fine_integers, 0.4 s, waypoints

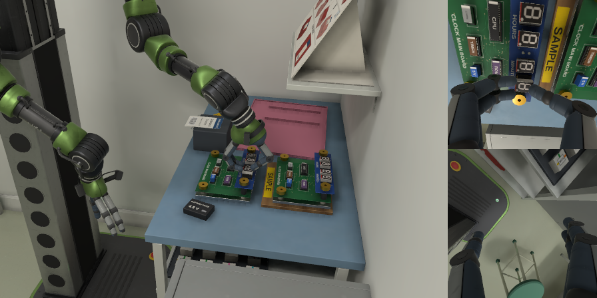R 147 -205 721, 26 -13 -96, 70 -65 28, 126, tips 0 -75 146, 12 74 147, -12 74 147. L 523 -110 874, 1 0 -100, 100 -2 1, 17, tips 0 18 129, 12 -17 131, -12 -17 130. Base. Camera 600 -1062 1503, -13 85 -51, 99 15 2
14679,-20546,72147,26536,11764,2692,12610,0,-7487,14558,1151,7368,14672,-1151,7367,14672,52320,-10967,87449,22371,22038,108,1727,0,1778,12885,1152,-1651,13079,-1152,-1669,13041,0,0,0

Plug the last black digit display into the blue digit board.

14677,-20560,72142,26541,11765,2697,12610,0,-7483,14560,1152,7361,14675,-1151,7361,14675,52281,-10841,86825,22465,21943,-29,252,0,1119,12529,1152,-965,12785,-1151,-1141,12801,-2,-2,-1
